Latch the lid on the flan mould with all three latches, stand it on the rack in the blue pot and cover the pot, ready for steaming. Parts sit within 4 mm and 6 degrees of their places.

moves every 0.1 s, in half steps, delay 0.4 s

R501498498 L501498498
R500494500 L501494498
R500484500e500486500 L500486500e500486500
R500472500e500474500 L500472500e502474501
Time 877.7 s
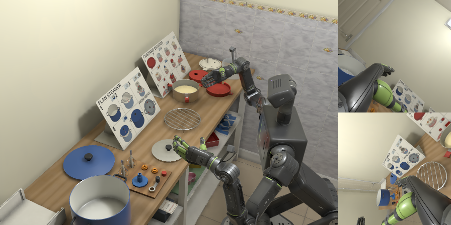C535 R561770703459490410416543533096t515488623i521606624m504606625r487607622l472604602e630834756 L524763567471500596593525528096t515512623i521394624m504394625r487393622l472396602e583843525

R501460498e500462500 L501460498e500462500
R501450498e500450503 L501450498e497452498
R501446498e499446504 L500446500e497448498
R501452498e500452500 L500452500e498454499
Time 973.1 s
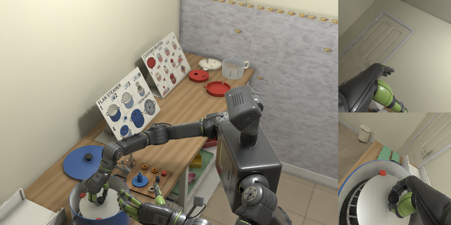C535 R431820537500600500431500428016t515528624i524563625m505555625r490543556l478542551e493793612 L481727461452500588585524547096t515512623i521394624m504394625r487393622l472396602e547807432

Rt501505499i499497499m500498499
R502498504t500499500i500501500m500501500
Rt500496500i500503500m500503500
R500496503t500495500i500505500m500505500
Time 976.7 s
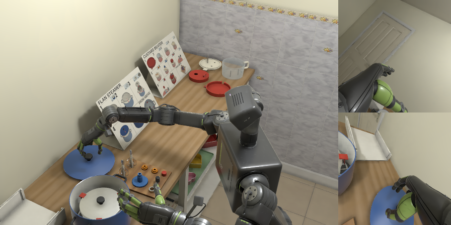C535 R413813605500600498401500486054t515513624i524581625m506581625r490541566l479539560e502787641 L481727461452500588585525546096t515512623i521394624m504394625r487393622l472396602e547807432

R492522539502510501500e502500501
R498508519502506501500e498500499
R502502504
hold
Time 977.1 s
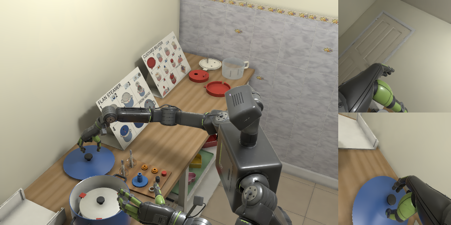C535 R409822621500600496400500499054t515513624i524581625m506581625r490541566l479539560e505789643 L481727462452500588585525546096t515512623i521394624m504394625r487393622l472396602e547807432

hold
hold
hold
hold
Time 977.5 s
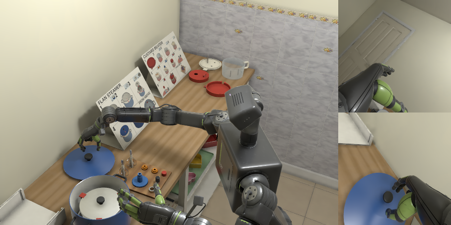C535 R407825626500600497400500504054t515513624i524581625m506581625r490541566l479539560e505789644 L481727462452500588585525546096t515512623i521394624m504394625r487393622l472396602e547807432

hold
hold
R501498498
hold
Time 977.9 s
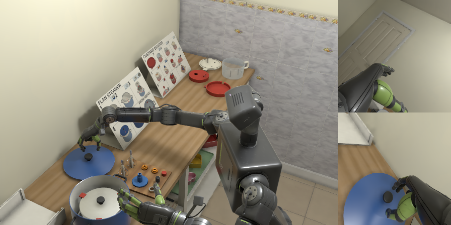C535 R407825626500600497400500504054t515513624i524581625m506581625r490541566l479539560e505789644 L481727462452500588585525546096t515512623i521394624m504394625r487393622l472396602e547807432

R501498498
hold
L503498500
R502500501
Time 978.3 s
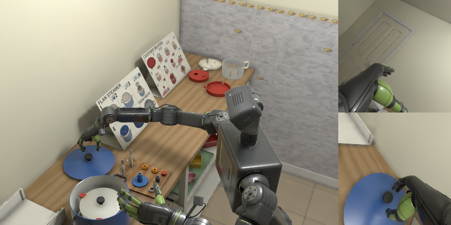C535 R407825626500600497400500504054t515513624i524581625m506581625r490541566l479539560e505789644 L481727462452500588585525546096t515512623i521394624m504394625r487393622l472396602e547807432

R490516503
R482536504
R480550502
R485554503
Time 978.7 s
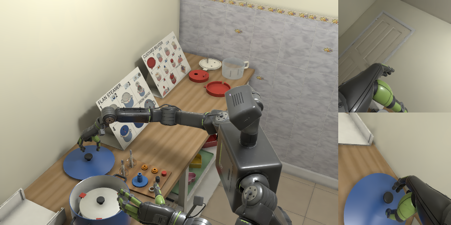C535 R407826626500600497400500504054t515513624i524581625m506581625r490541566l479539560e505789643 L481727462452500588585525546096t515512623i521394624m504394625r487393622l472396602e547807432

R494546501
R502532501
R504516501
hold
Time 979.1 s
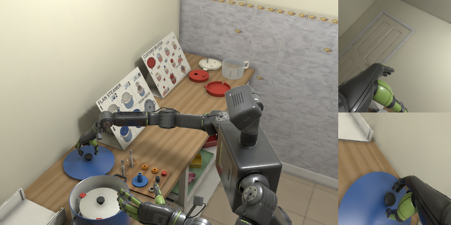C535 R404832627500600497400500504054t515513624i524581625m506581625r490541566l479539560e503790639 L481727461452500588585524546096t515512623i521394624m504394625r487393622l472396602e547807432

hold
Rt500506500i500495500m500496500
hold
Rt500506500i500495500m500496500
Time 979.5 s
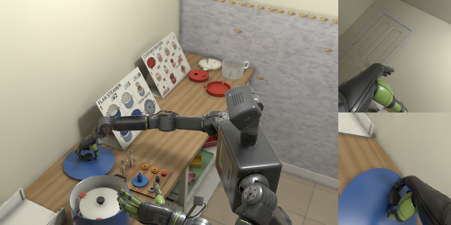C535 R402840627500600497400500504054t515513624i524581625m506581625r490541566l479539560e502793637 L481727462452500588585525546096t515512623i521394624m504394625r487393622l472396602e547807432

Rt500504500i500495500m500496500
Rt500504500i500496500m500496500
Ri500496500m500496500
Rt500504500i500496500m500496500
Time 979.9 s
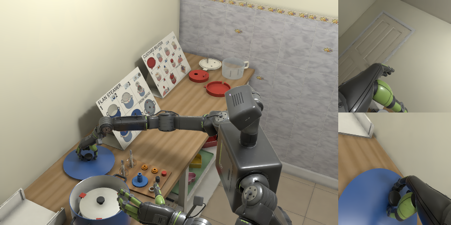C535 R402840627500600497400500504046t515517624i524577625m506578625r490541566l479539560e502793637 L481727461452500588585525546096t515512623i521394624m504394625r487393622l472396602e547807432

Rt500504500i500496500m500496500
Rt500504500i500496500m500496500
Rt500499500i500496500m500496500
Ri500496500m500496500
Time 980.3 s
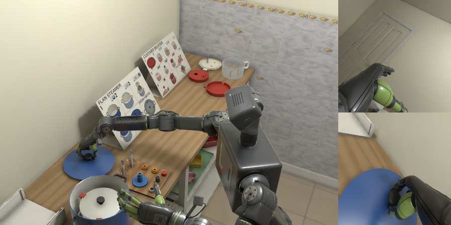C535 R402840627500600497400500504037t515521624i524572625m506574625r490541566l479539560e502793637 L481727461452500588585525546096t515512623i521394624m504394625r487393622l472396602e547807432

Ri500496501m500496501
Ri500496500m500496500
Ri500499500m500495500
Ri500501500m500495500
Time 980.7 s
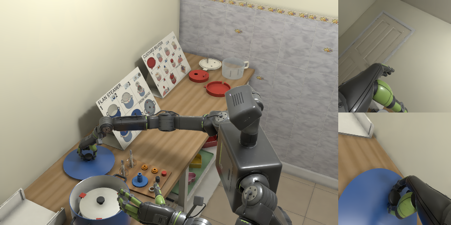C535 R403840627500600497400500504031t515522625i524567625m506569625r490541566l479539560e502793637 L481727461452500588585525546096t515512623i521394624m504394625r487393622l472396602e547807432

Ri500501500m500495500
Rm500495500
Rm500495500
Rt500503500i500498500m500499500
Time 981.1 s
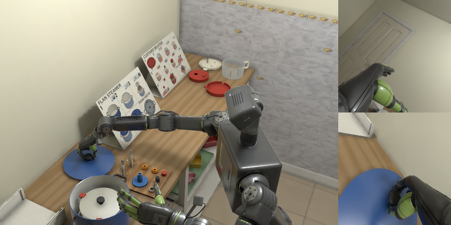C535 R402840627500600497400500504028t515521624i524565626m506563625r490541566l479539560e502793637 L481727461452500588585524546096t515512623i521394624m504394625r487393622l472396602e547807432

Rt500508499i499495499m500498498r500500499l500500499
Rt501510499m500497498r500500497l500500497
Rt501510498i499495499m500496498l501500497
Rt501511498i499494499m500495498r500500497
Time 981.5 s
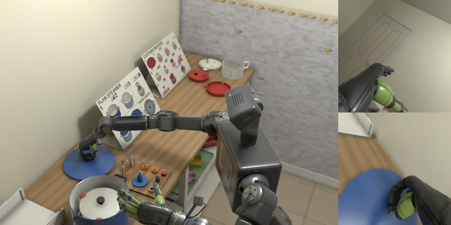C535 R402840627500600497400500504026t515521624i524566626m506559626r490541566l479539560e502793637 L481727461452500588585525546096t515512623i521394624m504394625r487393622l472396602e547807432

Ri499494498r500500497l501501497
Rm500494498
Rr500500497
Rr500500497l500500498
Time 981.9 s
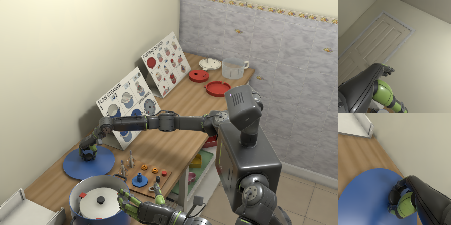C535 R402840627500600497400500504023t515524624i524565626m506559625r490541564l479539557e502793637 L481727462452500588585525546096t515512623i521394624m504394625r487393622l472396602e547807432

hold
Rr500501497l500500498
R503486500
R501468498
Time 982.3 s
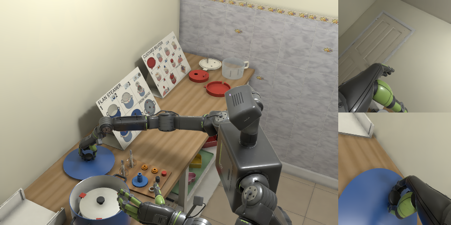C535 R402841627500600497400500504022t515524624i523564625m507559625r490541561l479540554e502793637 L481727461452500588585525546096t515512623i521394624m504394625r487393622l472396602e547807432

R499446494t500512497r499501498l500501499
R498428486t501514497i499494499m499494497
R500412474499502502500t501515496i499493498m499493496
R498398463t501515496i499492498r500501499l500501499
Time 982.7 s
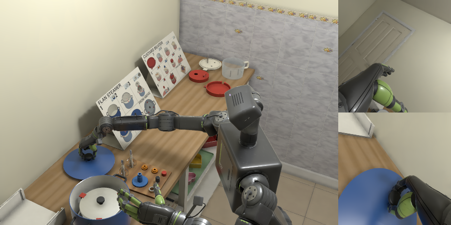C535 R403840627500600497400500504022t515524624i523564625m507559625r490541558l479540552e502793637 L481727462452500588585524546096t515512623i521394624m504394625r487393622l472396602e547807432

R499394456
R504394450
R511396447e482452484
R519400446
